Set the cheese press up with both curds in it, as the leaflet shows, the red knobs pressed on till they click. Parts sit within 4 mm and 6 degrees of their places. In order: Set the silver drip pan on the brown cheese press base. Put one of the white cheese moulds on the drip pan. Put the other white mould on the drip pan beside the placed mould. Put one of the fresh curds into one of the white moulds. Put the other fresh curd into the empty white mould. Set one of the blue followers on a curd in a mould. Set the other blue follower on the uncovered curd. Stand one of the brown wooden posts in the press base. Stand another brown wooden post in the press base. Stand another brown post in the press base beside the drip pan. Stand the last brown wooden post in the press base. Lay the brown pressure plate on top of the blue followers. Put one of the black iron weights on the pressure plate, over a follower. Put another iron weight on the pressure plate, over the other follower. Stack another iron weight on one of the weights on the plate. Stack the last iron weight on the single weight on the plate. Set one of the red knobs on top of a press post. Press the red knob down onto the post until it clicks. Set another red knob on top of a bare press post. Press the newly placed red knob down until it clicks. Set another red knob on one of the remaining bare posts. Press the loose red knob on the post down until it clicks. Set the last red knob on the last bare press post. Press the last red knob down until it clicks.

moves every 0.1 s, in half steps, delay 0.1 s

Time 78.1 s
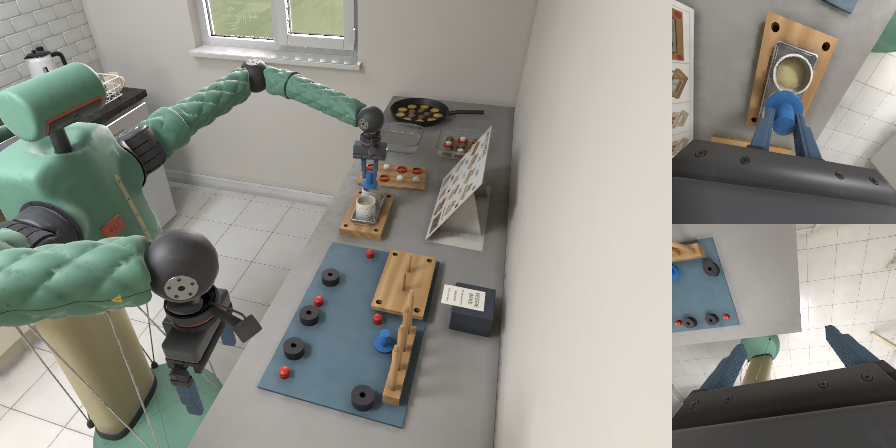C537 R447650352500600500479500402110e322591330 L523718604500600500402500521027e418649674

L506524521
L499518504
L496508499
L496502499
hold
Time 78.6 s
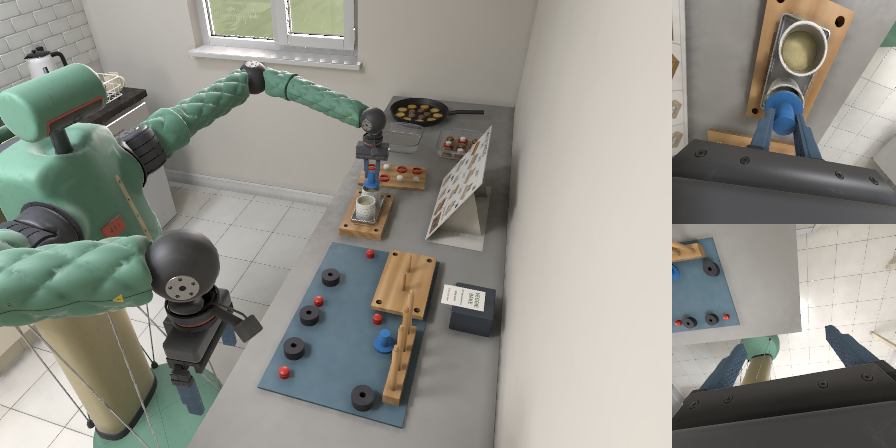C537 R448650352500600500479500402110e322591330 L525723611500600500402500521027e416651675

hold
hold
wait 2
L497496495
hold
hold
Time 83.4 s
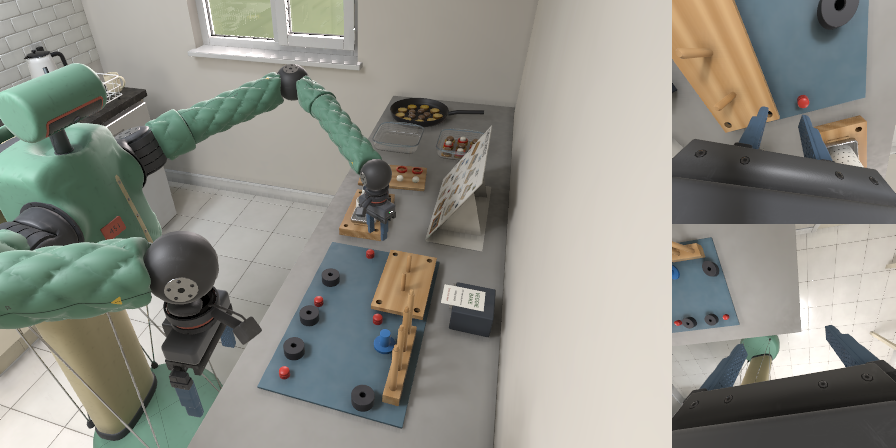C537 R447650352500600500479500402110e322591330 L524726528505600502437502578044e456641634

L497504385501534498500e553498400
L497504383501534496500
L499506386501532496503
L498504381501534498500
L497502383501534498500e540512389
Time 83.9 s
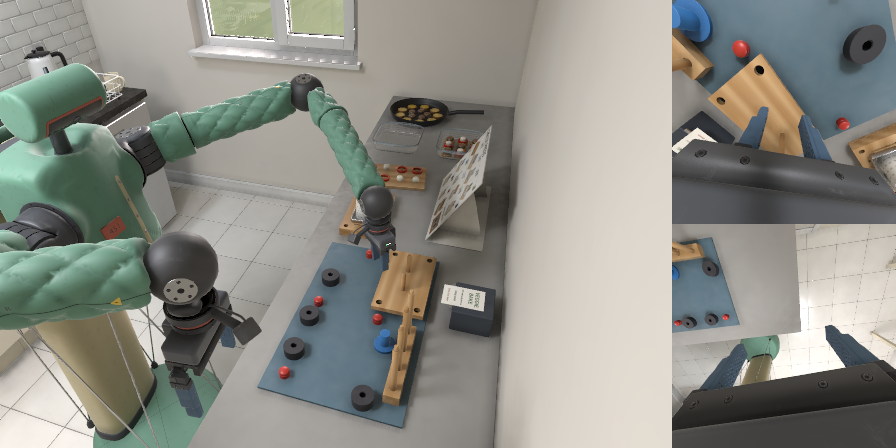C537 R447650352500600500479500402110e321591330 L524728497508600502463501593045e468641611

L498504381501534498500e535508385
L498504381501532496500
L497508385501526496500
L496514387501522498500
L497524402498514499500
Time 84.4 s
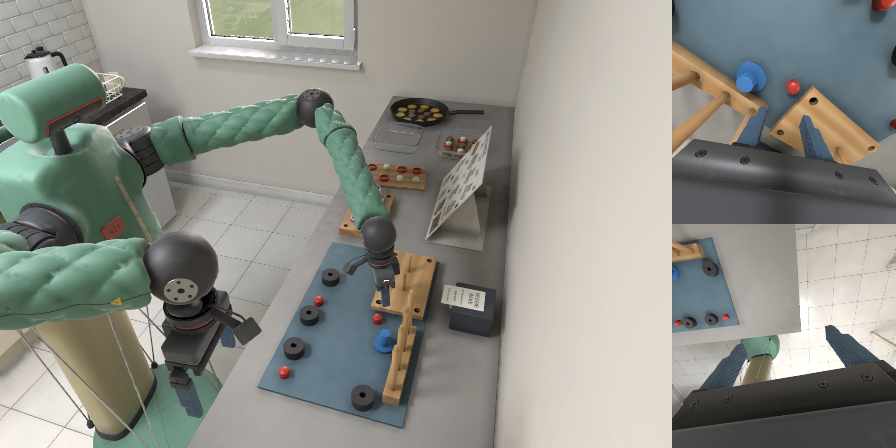C537 R447650352500600500479500402110e321591330 L524731466510599501489500599047e476642584

L497536415498510499500
L498540449e509534429
L498540474
L499526496
L497514501
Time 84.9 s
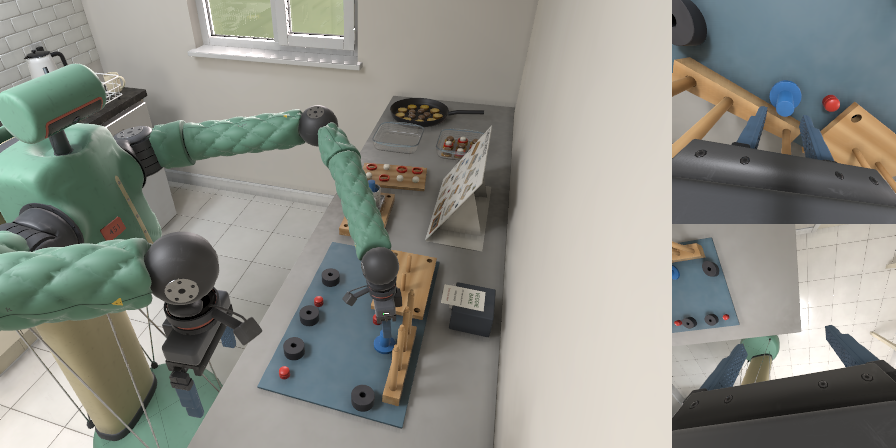C537 R448650352500600500479500402110e322590330 L524740450510599501495500600047e478648566

hold
hold
hold
hold
hold
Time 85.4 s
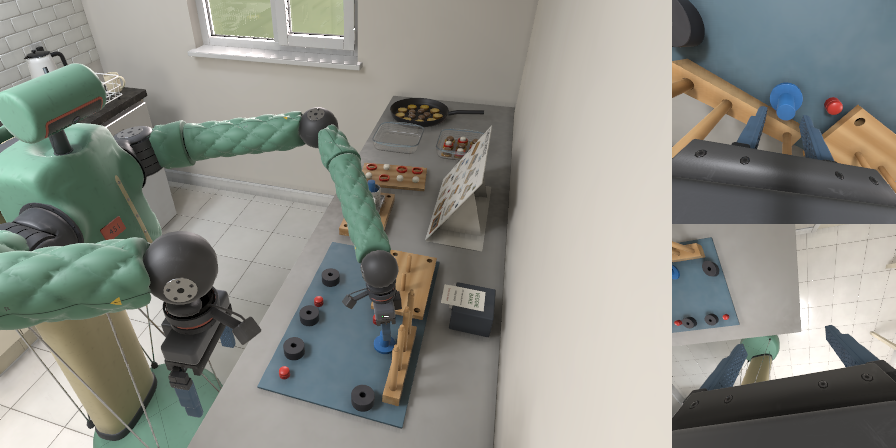C537 R447650352500600500479500402110e321590330 L524742450510599500495500600047e479650565

L497498508
hold
L498496506
hold
hold
L499504502
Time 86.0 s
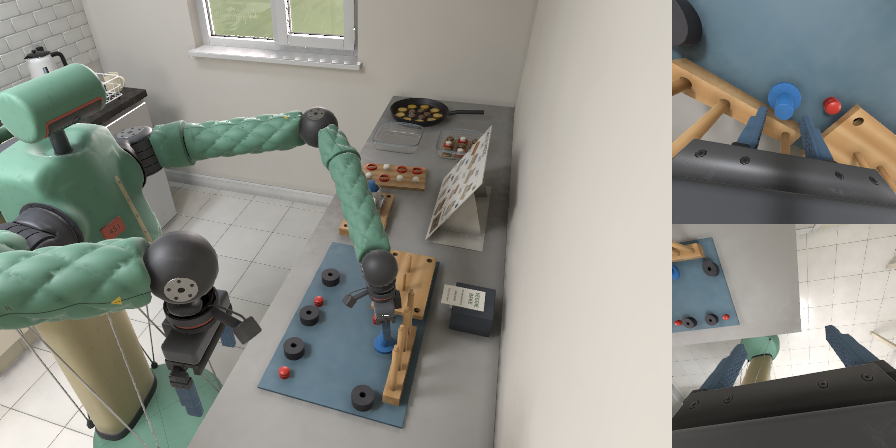C537 R447650352500600500479500402110e321590330 L524742451510599500495500600047e479650566

L499512502
L499528502
L499538502
L499534502
L499518502
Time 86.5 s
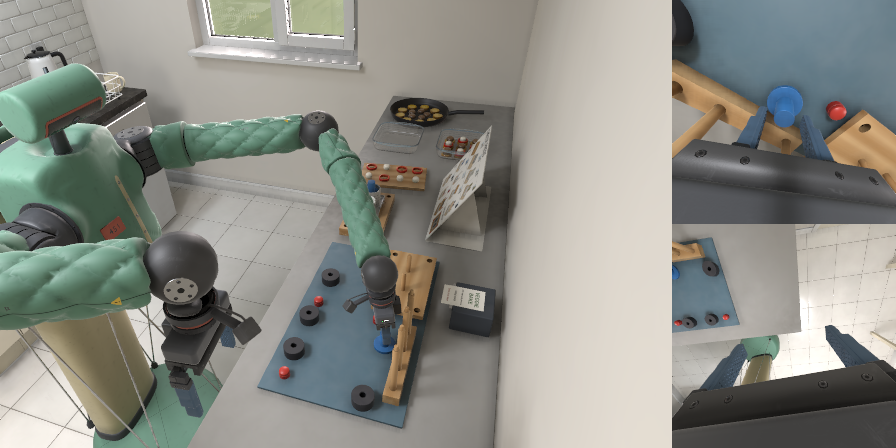C537 R447650352500600500479500402110e322590330 L524747450510599500495500600047e479653565

L499506502
hold
hold
L497498503500500500477
hold
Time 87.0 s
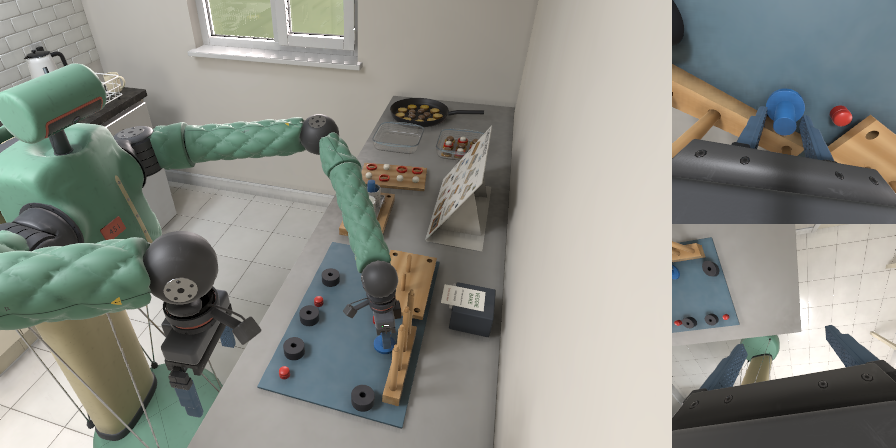C537 R447650352500600500479500402110e321590330 L524750450510599500495500600047e479655565

hold
hold
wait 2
L499496502501500498495
hold
hold
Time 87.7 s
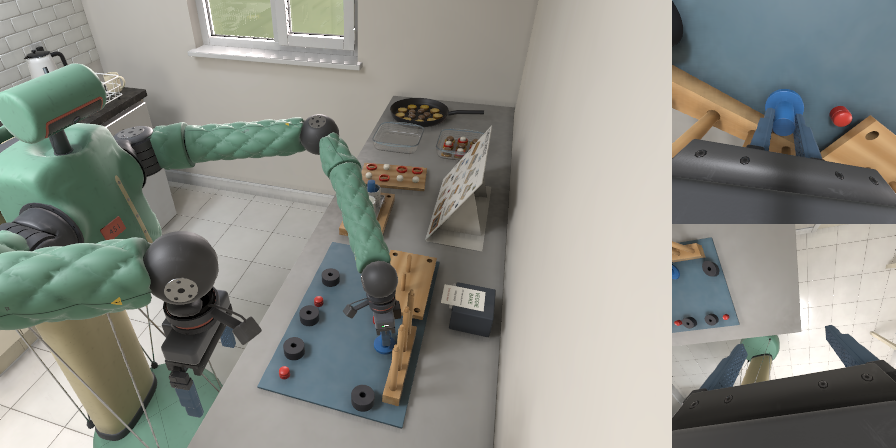C537 R447650352500600500479500402110e321590330 L524750450510599501495500600027e479655565

hold
L497494503
L497488503
L498474506
L497458509
L490446530
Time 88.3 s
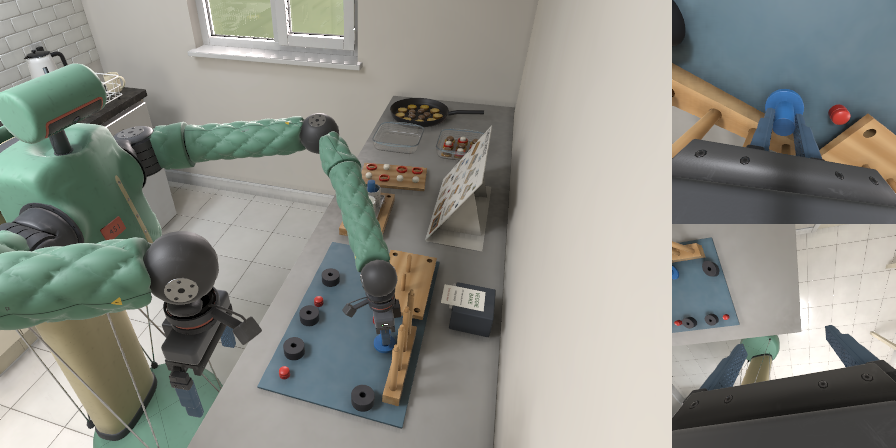C537 R448650352500600500479500402110e321590330 L524748451511599501495500600027e479653565

L483440556
L477452581e491476571
L470462600499498502500e487476582
L467474609e483480587
L469478610499496502500e480490590
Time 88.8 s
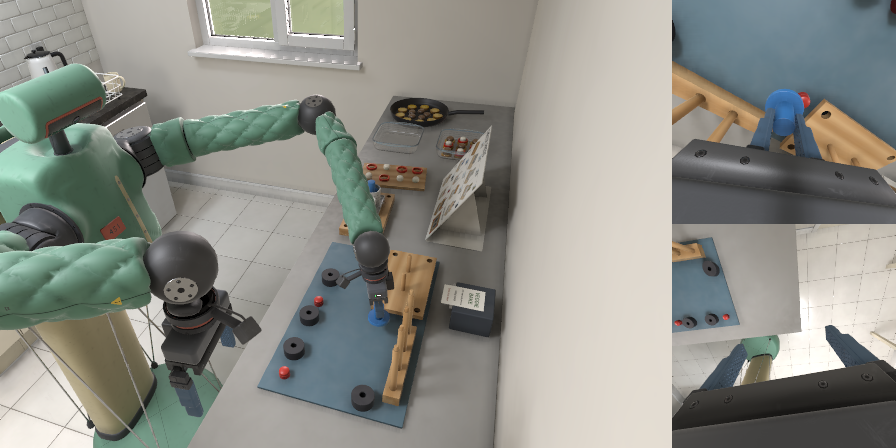C537 R447650352500600500479500402110e321590330 L520737466511599500495500600027e477645582

L472482609e477498594
L473480611502496501500e472498594
L474480614502496501500e467492592
L479480613
L483478613500496500500
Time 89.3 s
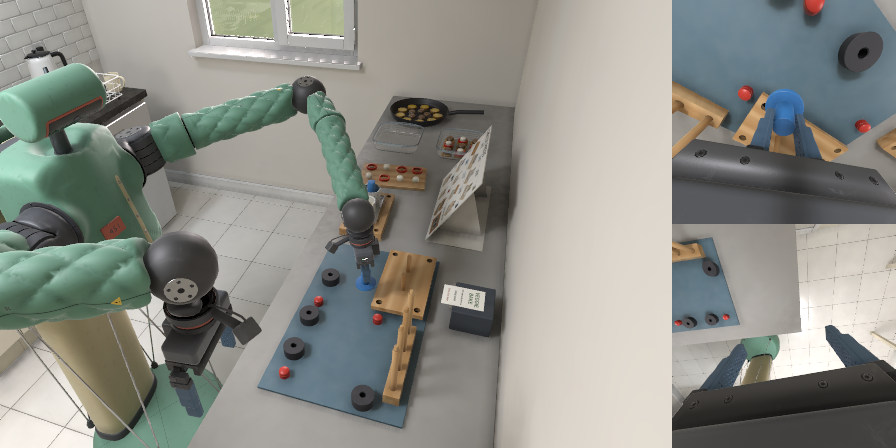C537 R447650352500600500479500402110e321591330 L513732494511599501492500600027e468641610

L486480616
L491482615500496500500e455504582
L495480614502496501500e452500581
L497478615502496501500e448502578
L500480614500496500500e444508578
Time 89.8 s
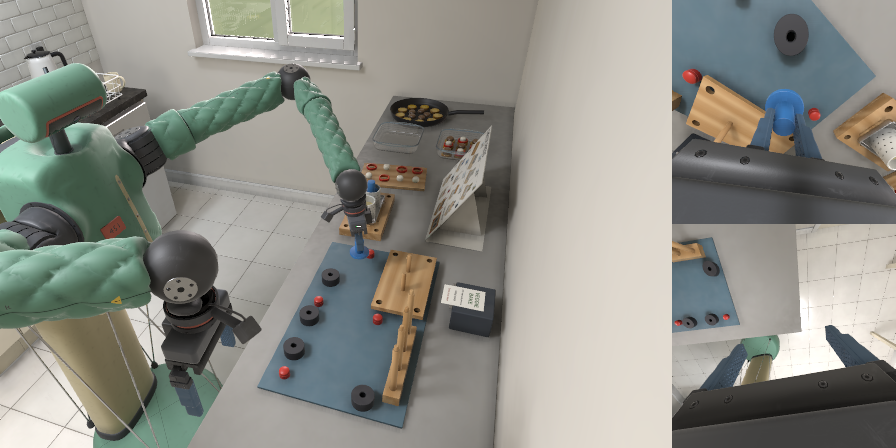C537 R447650352500600500479500402110e322591330 L510727523511599501489500599027e455640635

L504480613500496500500e447512571
L508480615500496500500e446512566
L513478612500496500500e445512562
L515480613e448516554
L517480611502496501500e452516547
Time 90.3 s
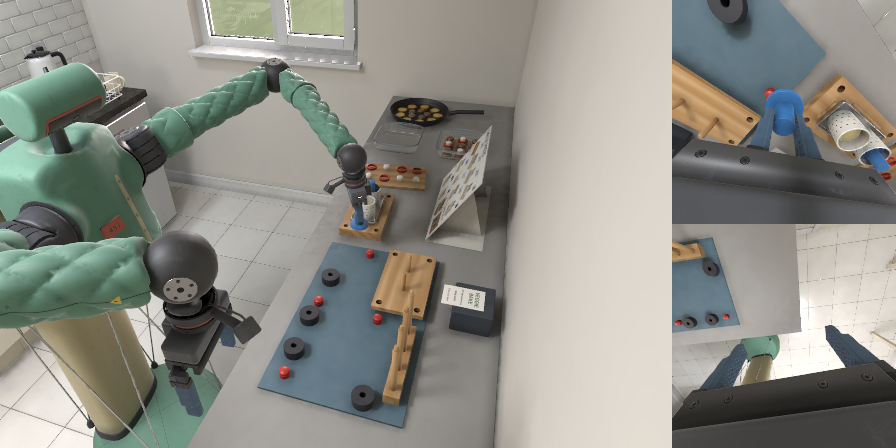C537 R447650352500600500479500402110e322591330 L512723552511599501485501599027e438642656

L520480610e454514543
L520480608500498500500e458514537
L521482606500498500500e459514535
L517492592e471514524
L513504574e482516515
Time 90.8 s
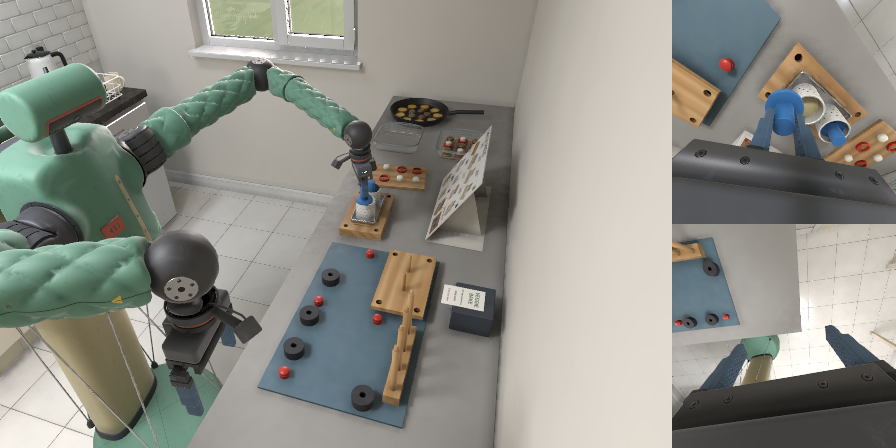C537 R448650352500600500479500402110e322591330 L517718581510599501483501599027e423646670

L507518547e494512506
L504526520e505506497
L499520504
L498510499
hold
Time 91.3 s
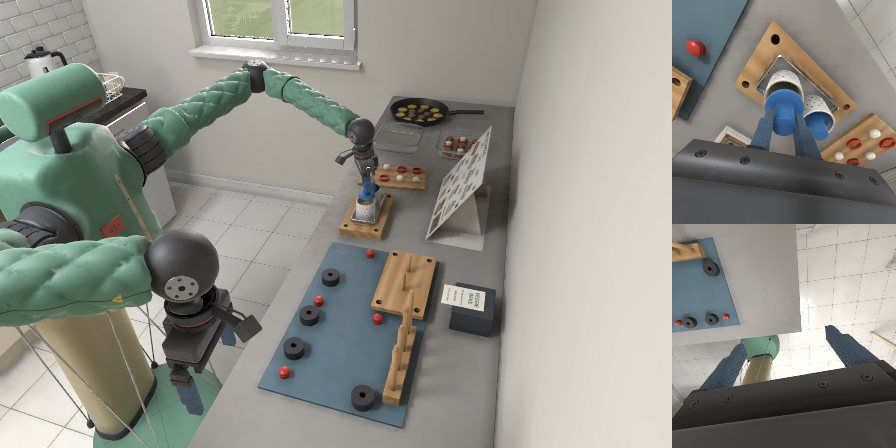C537 R448650352500600500479500402110e322591330 L520723592510599502483500599027e419649673

hold
hold
hold
hold
L497496495
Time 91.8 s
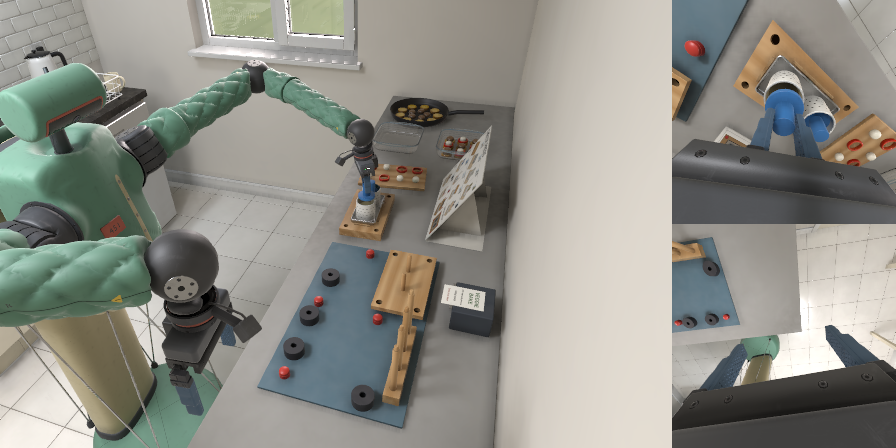C537 R447650352500600500479500402110e322591330 L519724592510599502483500599027e419649673

hold
hold
hold
L496500501
L496506501
L496516501
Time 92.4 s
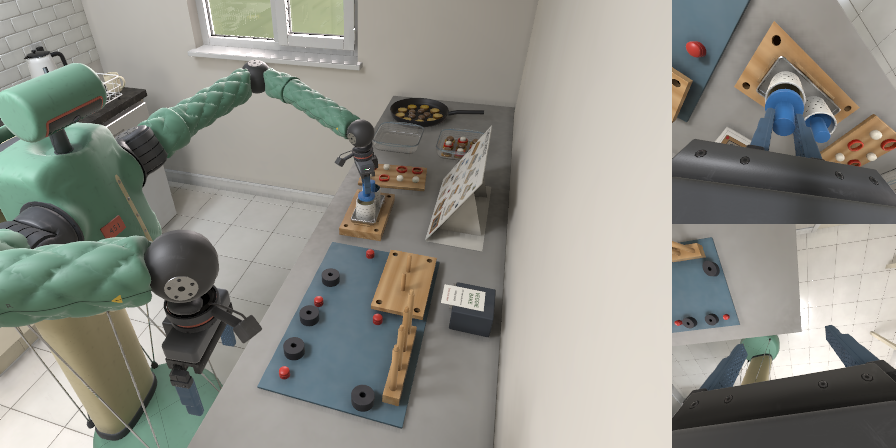C537 R448650352500600500479500402110e322591330 L519724591510599502483500599027e419649673

L496526501
L496532499
L498532499
L498524499
L497514501
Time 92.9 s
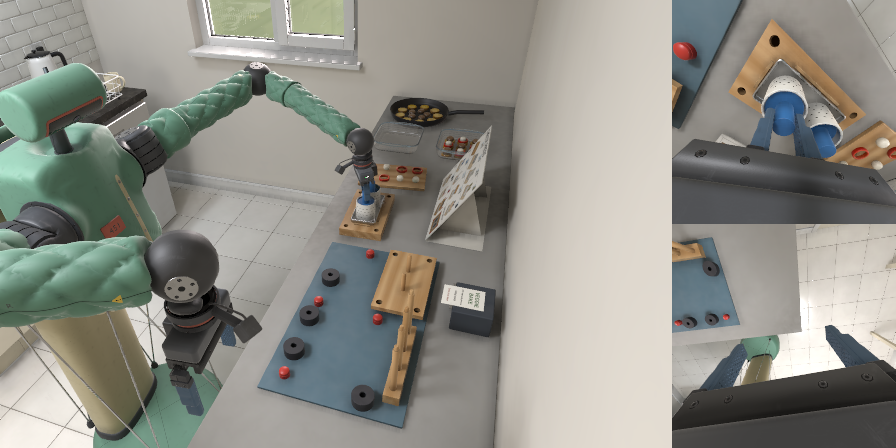C537 R448650352500600500479500402110e322591330 L519732591510599502483500599027e420652673

hold
hold
hold
hold
L498498499500500500511
hold
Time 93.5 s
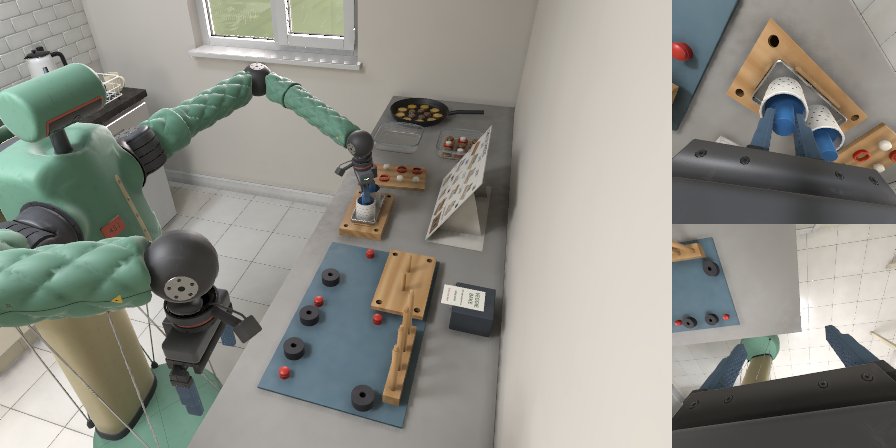C537 R448650352500600500479500402110e322591330 L519733591510599502483500599027e420652673

hold
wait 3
L498492499
L498488499
L498476499
L497464497
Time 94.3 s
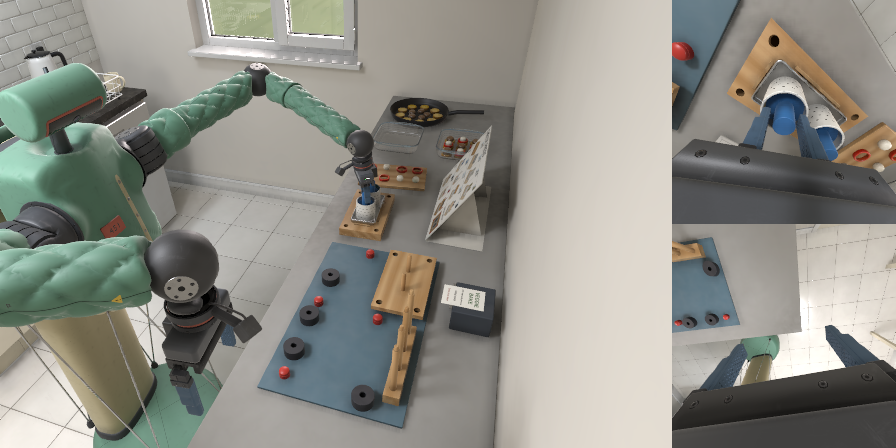C537 R448650352500600500479500402110e322591330 L519732591510599502483500599038e420652673

L498452487e515484488
L501450471e527474477
L507456443500498500500
L511464417
L513472399499498502500
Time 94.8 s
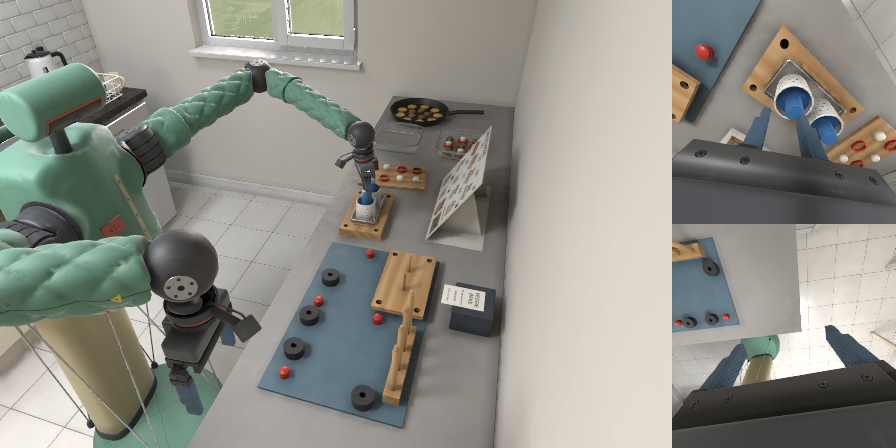C537 R447650352500600500479500402110e322591330 L520722585510599502482500598038e423648670

L513478393499498502500e579474428
L514480391499496502500e579470421
L514478391499496502500e576472418
L514478389499496502500e576478414
L514480391499496504500e572482412
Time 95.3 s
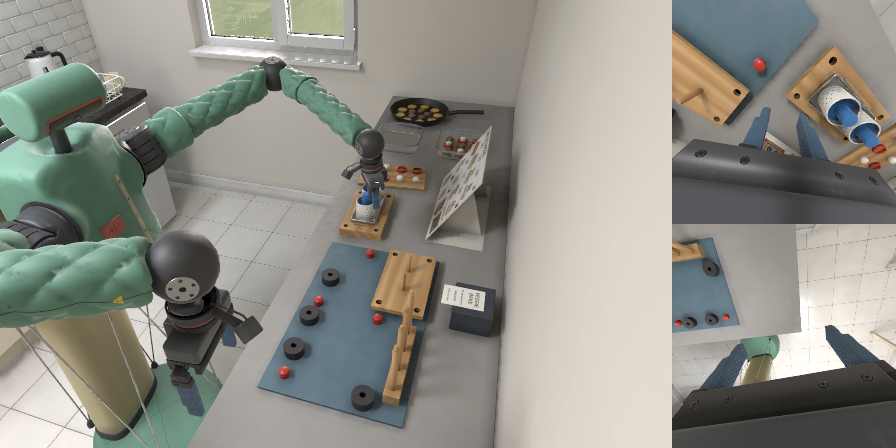C537 R448650352500600500479500402110e322591330 L524717558508600502480500598038e440640654

L514480391e569482409
L514480389497496501500e566484406
L514480391497496501500e562488403
L513480393499496504500e559490400
L515480393e555492398
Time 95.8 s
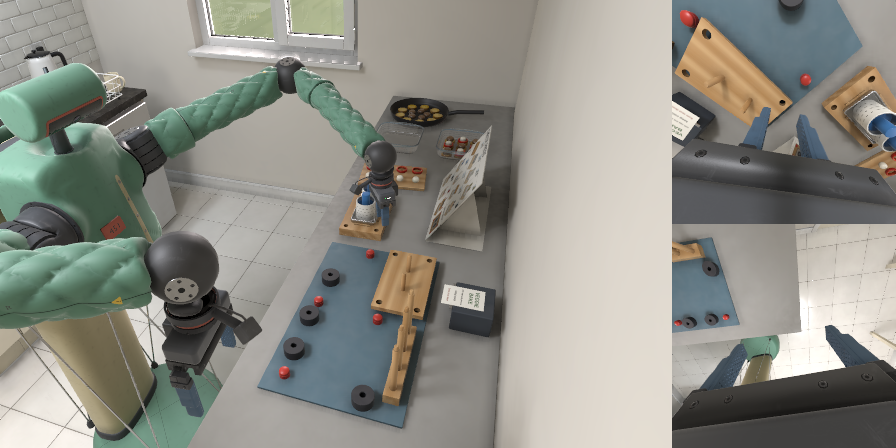C537 R448650352500600500479500402110e322591330 L528712529506600501476500597038e456635633

L515478393497498501500e552494397
L514480391497496501500e549496394
L512482394499496502500e545502391
L514480395499496502500e542504388
L515480393499496504500e537504386
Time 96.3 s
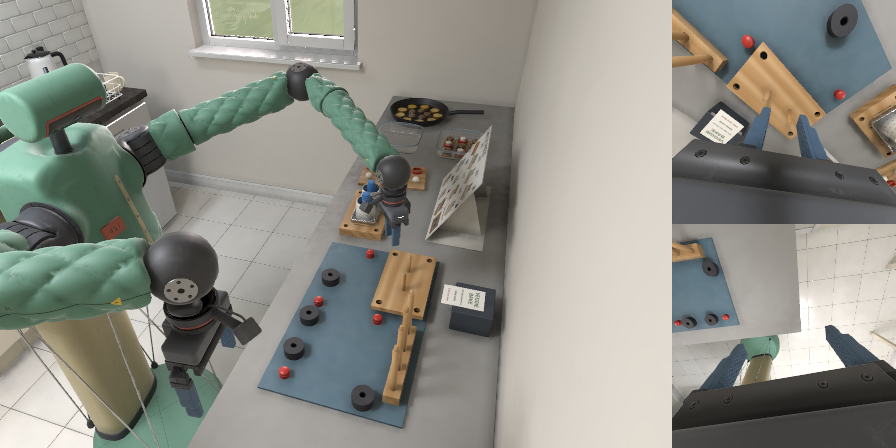C537 R447650352500600500479500402110e321591330 L532708500503600501473500596038e467632608

L515480393e533504384
L513480393497498501500e529508383
L513478393497496501500e526512380
L514482397e521516381
L512494413e514516395
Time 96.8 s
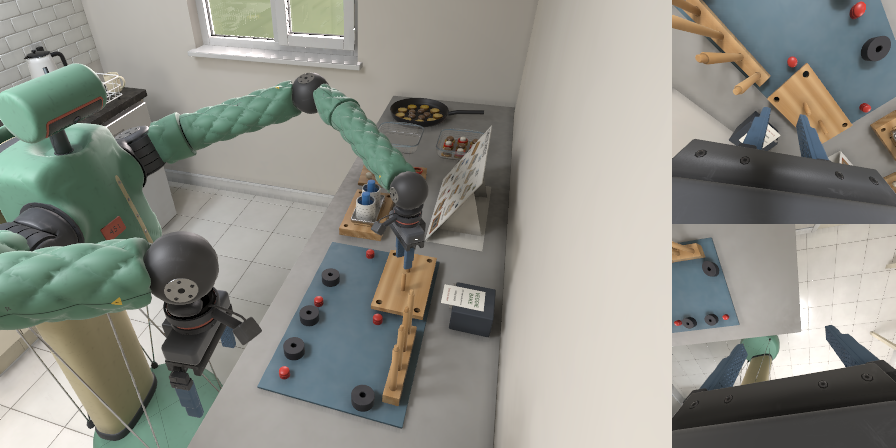C537 R447650352500600500479500402110e321591330 L537703471500600500470500596038e474631581

L510506427
L507516456
L502522482
L501518498
L499510504
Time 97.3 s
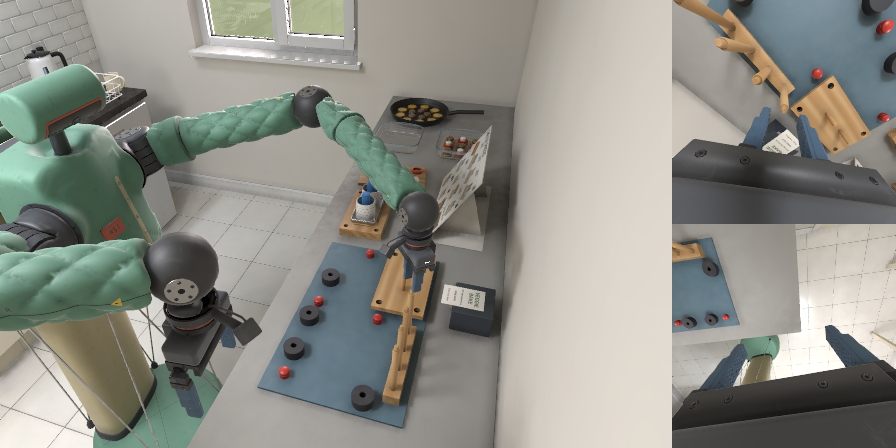C537 R448650352500600500479500402110e322590330 L539706455500600500470500595038e476634566

L497502503
hold
hold
hold
hold
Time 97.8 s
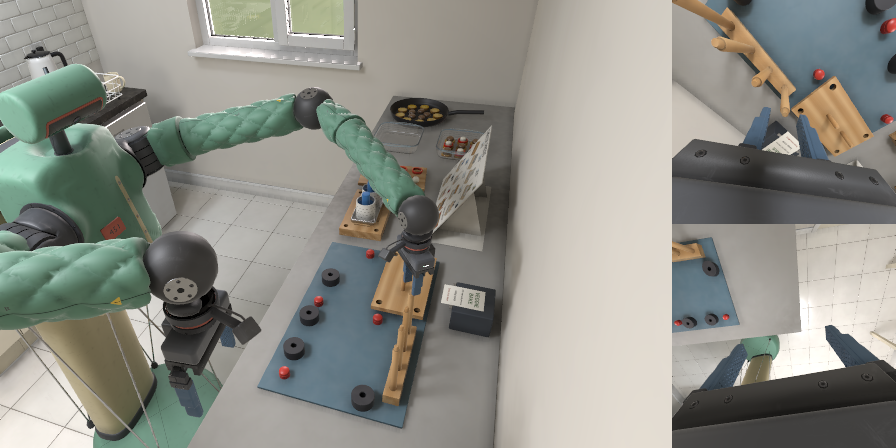C537 R447650352500600500479500402110e321591330 L539708455500600500470500595038e476634565

hold
L498498506
L499498508
hold
hold
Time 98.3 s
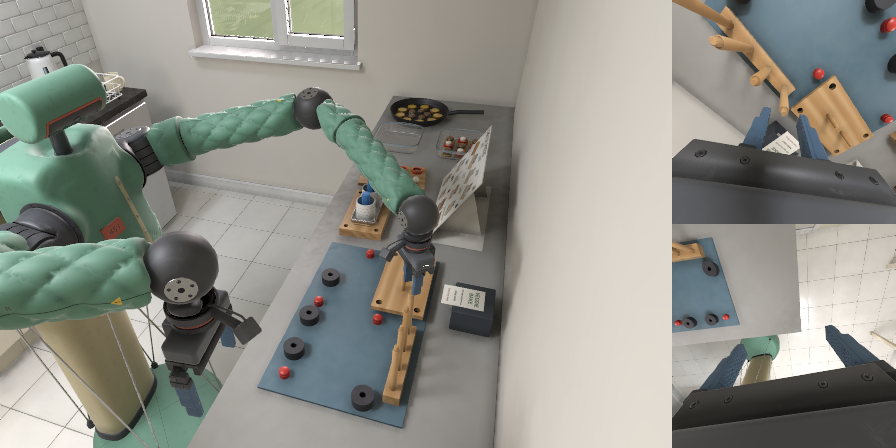C537 R447650352500600500479500402110e321591330 L539708456500600500470500595038e476635566

L497496503
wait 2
L497502501
L499514502
L499536502
L499556502
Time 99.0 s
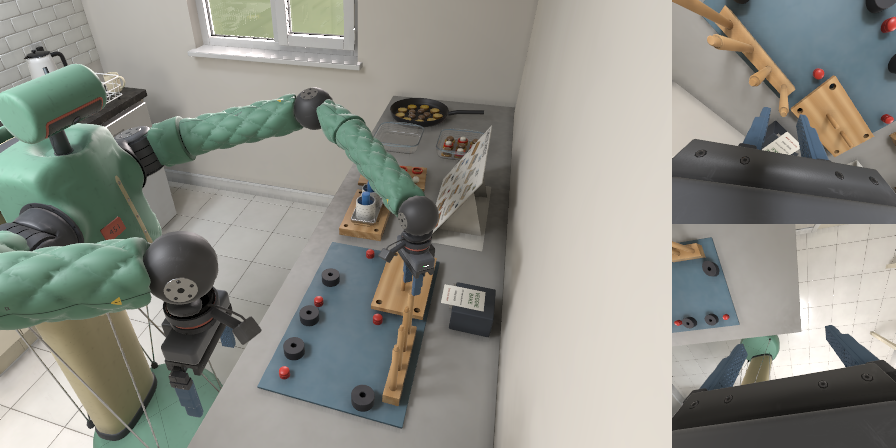C537 R447650352500600500479500402110e321591330 L539709456500600500470500595038e476635566

L499566502
L499562504
L497542503
L497518501
L497504501
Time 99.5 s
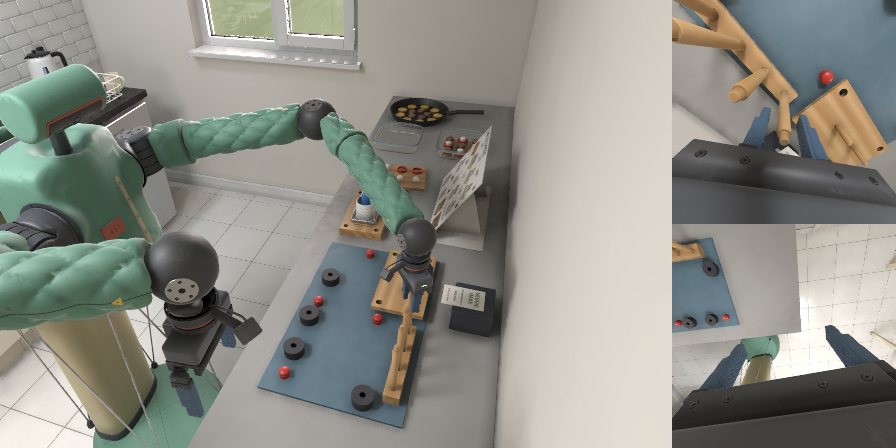C537 R448650352500600500479500402110e321591330 L539724456500600500470500595038e478643565

hold
L497496503500500500472
hold
hold
hold
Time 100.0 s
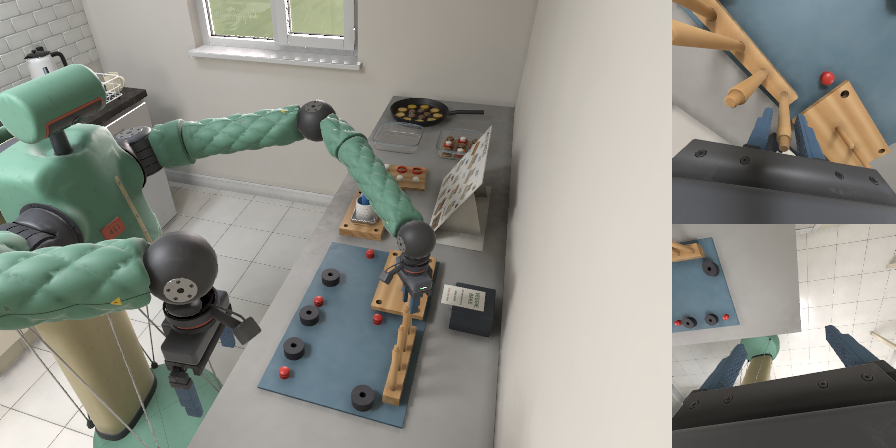C537 R447650352500600500479500402110e321591330 L539725455500600500470500595021e478644565

hold
hold
L499496504500500500493
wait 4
L497496501
hold
L497496501
hold
